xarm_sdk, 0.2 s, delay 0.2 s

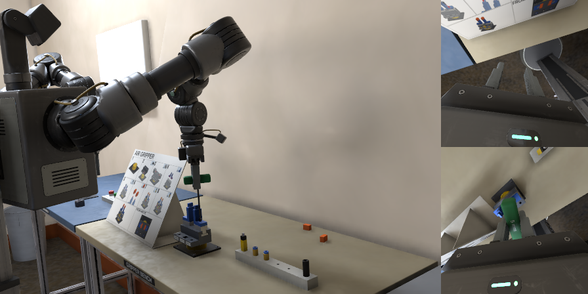R 443 -215 209, 0 0 -100, -65 -76 0, 21. L 370 183 227, 0 0 -100, -71 -70 0, 44. Base. Camera -523 -1140 500, 76 64 -14, 64 -77 -7
right.set_servo_cartesian([443.4, -215.4, 209.2, -179.9, 0.0, -40.6])
right.set_gripper_position(165)
left.set_servo_cartesian([369.7, 183.1, 227.1, 179.9, 0.1, -45.2])
left.set_gripper_position(337)
base.move(0.0, 0.0, 0.0)

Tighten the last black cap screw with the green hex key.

right.set_servo_cartesian([443.4, -215.3, 204.8, -179.9, 0.0, -40.2])
right.set_gripper_position(0)
